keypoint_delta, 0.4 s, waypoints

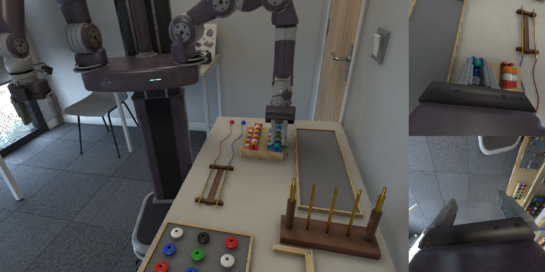R -534 316 739, 0 100 0, 100 0 -3, 94. L 209 459 742, -20 70 -68, -96 -1 27, 22. Base. Camera 519, -4 49 87, 100 8 0

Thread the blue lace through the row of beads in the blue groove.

R500500500500500500500500500 L500498500486501504514501496 B500500500
